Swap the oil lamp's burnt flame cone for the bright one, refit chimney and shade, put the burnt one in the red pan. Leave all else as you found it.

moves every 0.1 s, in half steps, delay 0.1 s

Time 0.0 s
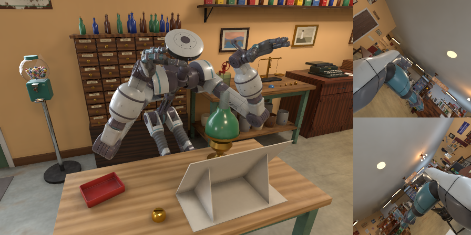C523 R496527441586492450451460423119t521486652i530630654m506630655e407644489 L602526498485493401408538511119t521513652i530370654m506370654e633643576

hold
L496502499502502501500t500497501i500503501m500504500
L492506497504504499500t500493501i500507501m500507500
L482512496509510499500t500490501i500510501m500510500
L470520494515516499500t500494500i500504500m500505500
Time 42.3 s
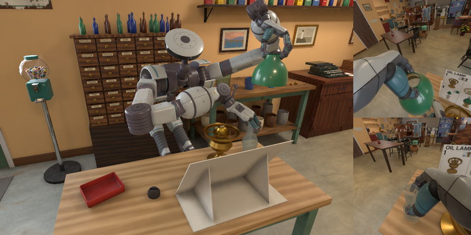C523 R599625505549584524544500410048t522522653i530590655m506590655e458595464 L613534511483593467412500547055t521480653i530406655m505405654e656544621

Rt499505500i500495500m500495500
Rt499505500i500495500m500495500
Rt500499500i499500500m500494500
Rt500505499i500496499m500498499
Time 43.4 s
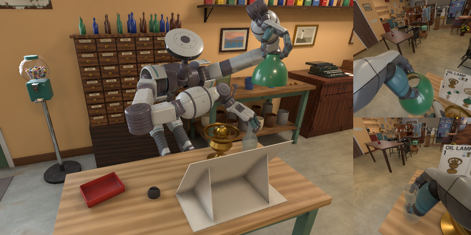C523 R599625505549584523544500410038t521526653i530585655m505584654e458595464 L613534511482593467412500547055t521480653i530406655m505405654e656544621

R497464501t502521496
R492442504500502500500t502523495i499485496m501492497e501464498
R480422508500504500500t502524495i499484496e492450497
R464408511500508500500t502526494i499483495m501491497e487438502
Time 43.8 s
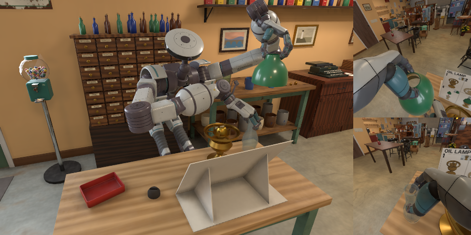C523 R598619505549584523543500410038t521526653i530585655m506584654e458591464 L613534510482593467412500547055t521480653i530406655m505405654e656544621

R449402514500510500500m500491497e476440502 Li499518497m501508499
R440402519499512502500e474440501
R435410522501512503500e471440505
R438406520499512502500e473430510
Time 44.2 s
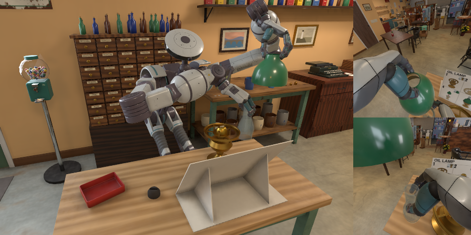C523 R589600507551584520537500407038t521526653i529584655m505584654e454580464 L613534511482593467412500547055t521480653i530406655m506404655e656544621

R436406520499512502500e471434511 Le499492504
R435406522499512502500e473438512
R435410515501514503500e469436515
R433408508501514503500
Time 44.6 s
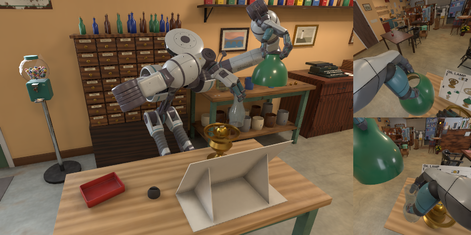C523 R574579512553584515528499404038t521526653i529584655m505584654e447564467 L613534511482593467412500547055t521480653i530406655m506404655e656544621

R431416490499518504500
R427434466497522508500
R440464436499522510500
R456500414498520512500e454500509
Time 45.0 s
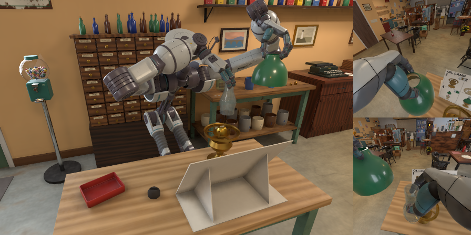C523 R562565509553585508517499401038t521526653i529584655m505584654e440556469 L613534511482593467412500547055t521480653i530406655m506404655e656544621

R476528407498518512500
R487536417498514512500
R494534439497510508500
R499524461498508506500
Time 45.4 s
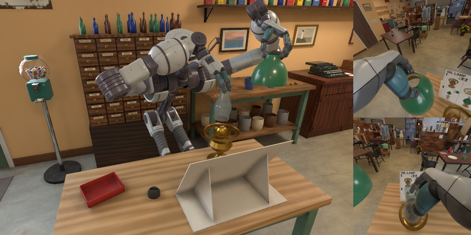C523 R556568492546589502505499400038t521526653i529584655m505584654e432559470 L613534510483593467412500547055t521480653i530406655m506404655e656544621

R498512480
R500504494
R499500497498500499500
R500500500
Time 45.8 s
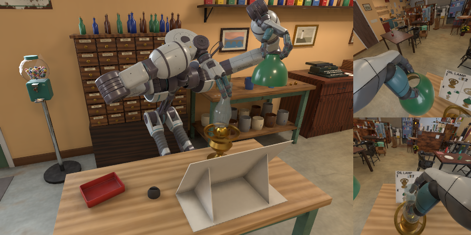C523 R555572486544590499501499400038t521526653i529584655m505584654e432561469 L613534511483593467412500547055t521480653i530406655m506404655e656544621

hold
hold
R499498502
hold
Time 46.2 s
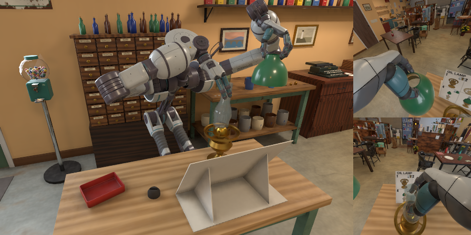C523 R555572486544590499501498400038t521526653i529584655m505584654e432561469 L613534511482593467412500547055t521480653i530406655m506404655e656544621

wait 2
R502504501
R504508501
R504510501498500499500
R502510501
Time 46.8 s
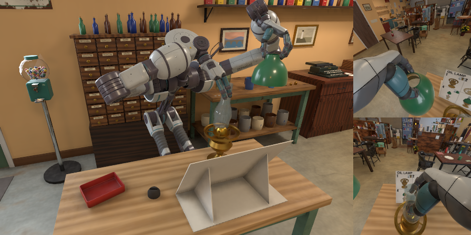C523 R556573486544590499501498400038t521526653i529584655m505584654e432561469 L613534511483593467412500547055t521480653i530406655m506404655e656544621

R502510501
R501512503
R501512503
R502512501e494500500
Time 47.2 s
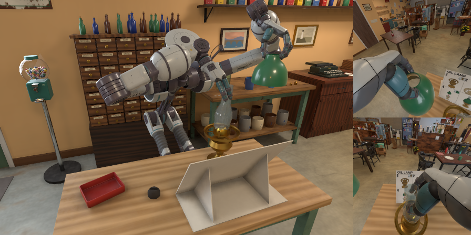C523 R556575486545589498501497400038t521526653i529584655m505584654e432562469 L613534511483593467412500547055t521480653i530406655m506404655e656544621

R502510501501500498500
R502508501
R499510502501500496500
R497510501501500496500
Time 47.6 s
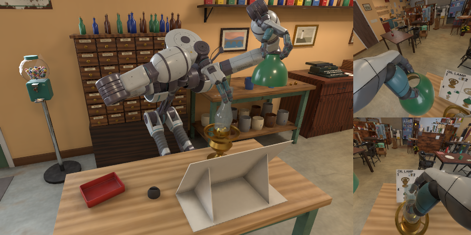C523 R557578486546589498501498400038t521526653i529584655m505584654e432563469 L613534511482593467412500547055t521480653i530406655m506404655e656544621

R494510500501500496500
R490506499502500494500
R488506498502500494500
R486506497500500494500
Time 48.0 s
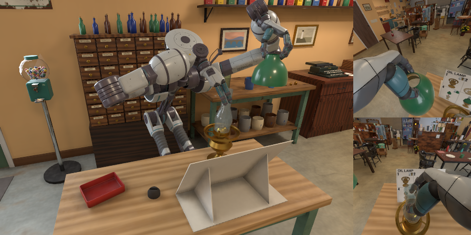C523 R556580486548588499501498400038t521526653i529584655m505584654e429565469 L613534511482593467412500547055t521480653i530406655m506404655e656544621

R490508499500500494500
R491508497502500494500
R492510497
R496510501501500498500
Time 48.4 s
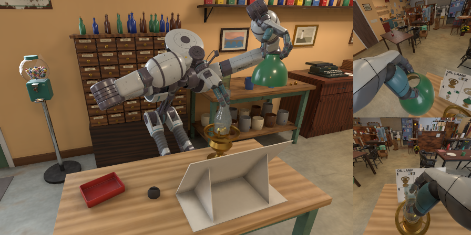C523 R554581486552586500501499400038t521526653i529584655m505584654e425568470 L613534511482593467412500547055t521480653i530406655m506404655e656544621

R497510501501500498500
R498508499
R498506499
hold
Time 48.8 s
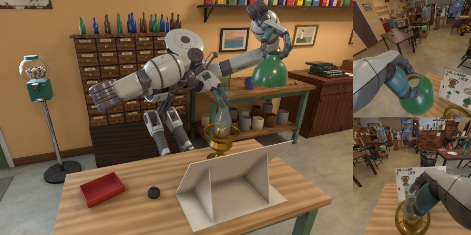C523 R554583486553585500501500400038t521526653i529584655m505584654e423570470 L613534511482593467412500547055t521480653i530406655m506404655e656544621

R500500500
hold
hold
R500500500
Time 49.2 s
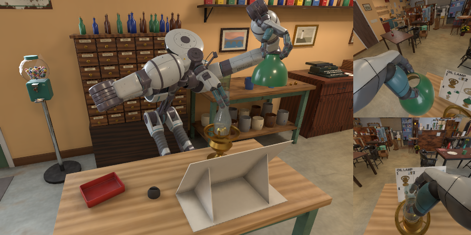C523 R554583486553585500501500400038t521526653i529584655m505584654e423570470 L613534511482593467412500547055t521480653i530406655m506404655e656544621

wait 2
R500502500t500514498i500491498m500496499
Rt500501500i500499500m500499500
Rt500499500i500501500m500501500
hold
R500500500i500501500m500501500
Rt500499500m500501500
R491494501t500496500i500504500m500505500
R480486502t500493500i500511500m500511500
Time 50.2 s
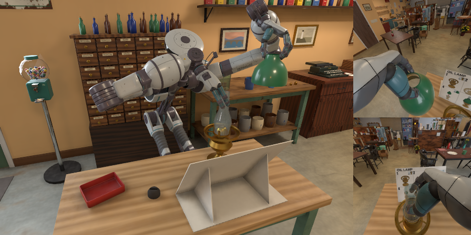C523 R553583485553585500501500400045t521522653i530588655m505587654e423570470 L613534511482593467412500547055t521480653i530406655m506404655e656544621

R461474501t500491500i500512500m500512500
R445464500t500491500i500511500m501512500
R428460494499502502500t500491500i500510500m501511500
R418468486501504504500t500490500i500510500m500511500e421496531
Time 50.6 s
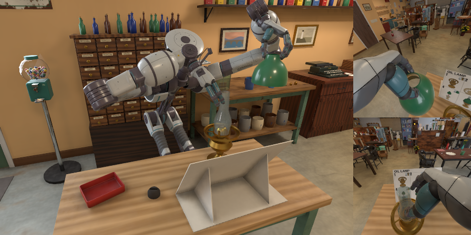C523 R545577485553585500501499400068t521513653i530601655m506601655e417569472 L613534511482593467412500547055t521480653i530406655m506404655e656544621

R419500471504508508500i500508500m500508500e427506533
R425538454504512512500t500496500e430520530 L498498499
R433564444505516515500t500499500 L489496496
R438570442505518517500t500501500 L476494489
